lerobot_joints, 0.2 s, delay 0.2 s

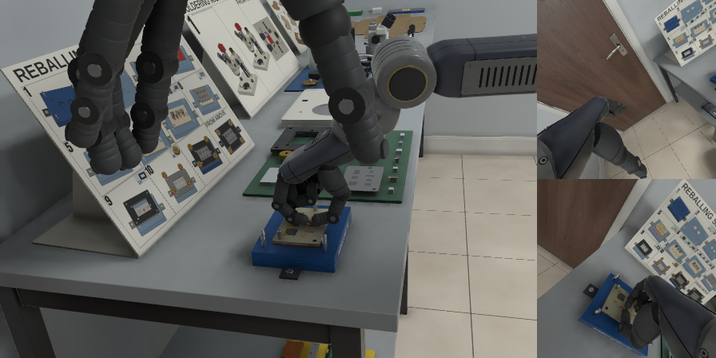R joints 45 -11 -58 97 -19 -54 16, 435 -97 28, 3 -1 -100, 100 0 3, 0, tips 18 36 106, 19 55 107, 6 44 64, -10 43 57, -22 42 52. L joints -36 76 81 135 -47 -107 -85, 362 290 302, 0 0 -100, -100 0 0, 96, tips 15 12 123, 21 -106 124, 4 -106 125, -13 -107 122, -28 -104 102. Torso joints 640. Base. Camera 272 521 390, 30 -86 -41, -95 -29 -9
{"right_j1.pos": 44.7, "right_j2.pos": -10.6, "right_j3.pos": -58.3, "right_j4.pos": 96.7, "right_j5.pos": -19.3, "right_j6.pos": -53.6, "right_j7.pos": 16.2, "right_grip.pos": 0, "right_thumb_x.pos": 17.8, "right_thumb_y.pos": 35.8, "right_thumb_z.pos": 106.5, "right_index_x.pos": 18.8, "right_index_y.pos": 54.6, "right_index_z.pos": 107.2, "right_middle_x.pos": 6.4, "right_middle_y.pos": 44.4, "right_middle_z.pos": 64.3, "right_ring_x.pos": -9.7, "right_ring_y.pos": 42.7, "right_ring_z.pos": 57.1, "right_little_x.pos": -21.8, "right_little_y.pos": 41.6, "right_little_z.pos": 52.0, "left_j1.pos": -36.4, "left_j2.pos": 75.6, "left_j3.pos": 80.6, "left_j4.pos": 135.1, "left_j5.pos": -47.5, "left_j6.pos": -107.4, "left_j7.pos": -85.2, "left_grip.pos": 100, "left_thumb_x.pos": 15.0, "left_thumb_y.pos": 12.0, "left_thumb_z.pos": 123.1, "left_index_x.pos": 21.1, "left_index_y.pos": -105.7, "left_index_z.pos": 124.2, "left_middle_x.pos": 4.0, "left_middle_y.pos": -106.2, "left_middle_z.pos": 125.3, "left_ring_x.pos": -12.5, "left_ring_y.pos": -106.9, "left_ring_z.pos": 121.5, "left_little_x.pos": -28.1, "left_little_y.pos": -104.4, "left_little_z.pos": 102.2, "t1.pos": 640.1, "forward.pos": 0.0, "left.pos": 0.0, "turn_left.pos": 0.0}

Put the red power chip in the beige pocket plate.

{"right_j1.pos": 45.0, "right_j2.pos": -10.6, "right_j3.pos": -59.4, "right_j4.pos": 96.2, "right_j5.pos": -21.0, "right_j6.pos": -53.8, "right_j7.pos": 18.9, "right_grip.pos": 0, "right_thumb_x.pos": 17.9, "right_thumb_y.pos": 39.7, "right_thumb_z.pos": 104.3, "right_index_x.pos": 19.4, "right_index_y.pos": 52.5, "right_index_z.pos": 105.7, "right_middle_x.pos": 6.3, "right_middle_y.pos": 44.4, "right_middle_z.pos": 65.2, "right_ring_x.pos": -9.8, "right_ring_y.pos": 42.9, "right_ring_z.pos": 57.0, "right_little_x.pos": -21.5, "right_little_y.pos": 41.6, "right_little_z.pos": 51.9, "left_j1.pos": -36.4, "left_j2.pos": 75.6, "left_j3.pos": 80.6, "left_j4.pos": 135.1, "left_j5.pos": -47.5, "left_j6.pos": -107.4, "left_j7.pos": -85.1, "left_grip.pos": 100, "left_thumb_x.pos": 15.0, "left_thumb_y.pos": 12.0, "left_thumb_z.pos": 123.1, "left_index_x.pos": 21.1, "left_index_y.pos": -105.7, "left_index_z.pos": 124.2, "left_middle_x.pos": 4.0, "left_middle_y.pos": -106.2, "left_middle_z.pos": 125.3, "left_ring_x.pos": -12.5, "left_ring_y.pos": -106.9, "left_ring_z.pos": 121.5, "left_little_x.pos": -28.1, "left_little_y.pos": -104.4, "left_little_z.pos": 102.2, "t1.pos": 640.1, "forward.pos": 0.0, "left.pos": 0.1, "turn_left.pos": 0.0}
